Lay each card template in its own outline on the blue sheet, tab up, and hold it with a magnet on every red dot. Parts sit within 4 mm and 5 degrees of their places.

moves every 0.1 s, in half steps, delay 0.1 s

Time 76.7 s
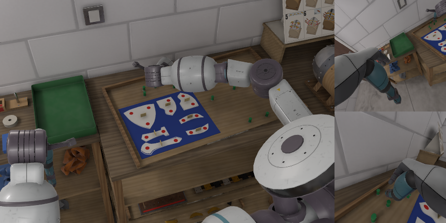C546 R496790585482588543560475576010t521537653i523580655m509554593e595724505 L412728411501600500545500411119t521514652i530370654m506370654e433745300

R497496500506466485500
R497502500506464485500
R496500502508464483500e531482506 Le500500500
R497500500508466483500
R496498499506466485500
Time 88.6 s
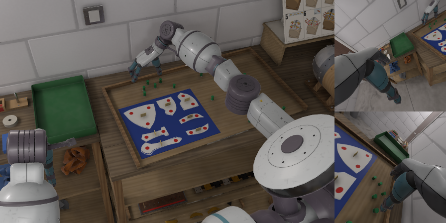C546 R481784578494599513406499467110t522490653i531624656m508617655e572735494 L412728411501600500545500411119t521514652i530370654m506370654e433745300

hold
R500500500500502500500t500506501i500502499m500498500e507500508
R498502496498510499500t500510501i500498499m500493500e550492533
R496504492496518499500t500511501i500495499m500490500
R498508489493522500500t500510500i500493499m500489500
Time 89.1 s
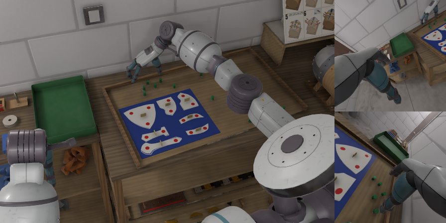C546 R480784578495599513405499470112t522493653i533623656m509627654e576735496 L412728411501600500545500411119t521514652i530370654m506370654e433745300

R496506489492528501500t500510500i500492499m500489500
R494506488491534498500t499511500i500491500m500489500
R494508488490536500500t499511500i501490500m500489500e547478521
R494508488490534500500t500511500i501490500m500489500e538480513
R496506489490534500500t500510500i500489500m500489500e530480510
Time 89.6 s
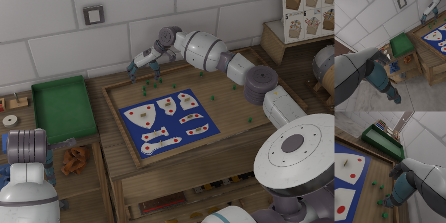C546 R479786575499600507400499496080t521509653i533609655m509609654e591731504 L412728411501600500545500411119t521514652i530370654m506370654e433745300

R494508491492532501500t500510500i500489500m500489500
R498512493496524505500t500509500i500489500m500489500
R499514494498514506500t500509500i500489500m500489500
R501508498499506504500t500509500i500489500m500489500
Rt500509500i500489500m500489500
